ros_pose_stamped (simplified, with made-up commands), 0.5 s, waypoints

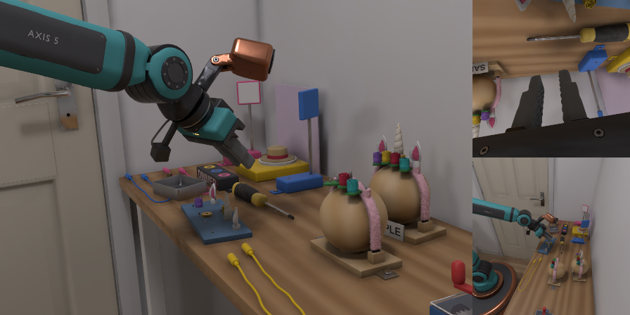R 601 127 125, 68 14 -72, -20 98 0, 19. Base. Camera 130 -716 352, 47 85 -23, 87 -49 -6
pose: {position: {x: 0.6013, y: 0.1269, z: 0.1252}, orientation: {x: -0.091, y: 0.923, z: 0.038, w: 0.371}}
gripper: {position: 0.0190}
base: {forward: 0.0000, left: 0.0000, turn_left: 0.000}

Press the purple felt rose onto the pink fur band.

pose: {position: {x: 0.5775, y: 0.2576, z: 0.0922}, orientation: {x: 0.100, y: 0.921, z: -0.041, w: 0.375}}
base: {forward: 0.0000, left: -0.0001, turn_left: 0.000}
